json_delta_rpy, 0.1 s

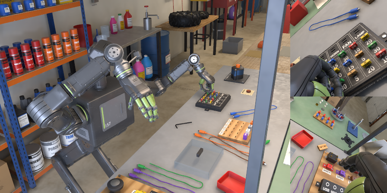R 419 -143 1185, 0 0 -100, 100 0 0, 96, tips 15 -12 123, 21 106 124, 4 106 125, -13 107 122, -28 104 102. L 226 650 899, -8 -2 -100, -98 -16 8, 0, tips 18 -39 105, 20 -50 106, 6 -44 68, -10 -41 61, -21 -40 55. Base. Camera 1031 -796 1676, -61 67 -44, 76 65 -5

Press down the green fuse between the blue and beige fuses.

{"right": {"position": {"x": -0.2, "y": -0.3, "z": 0.1}}, "left": {"position": {"x": -0.4, "y": 0.4, "z": -4.8}, "rotation": {"roll": -0.2, "pitch": 0.4, "yaw": 0.0}, "index": {"index_x": -0.1, "index_y": 1.2, "index_z": 0.4}}}
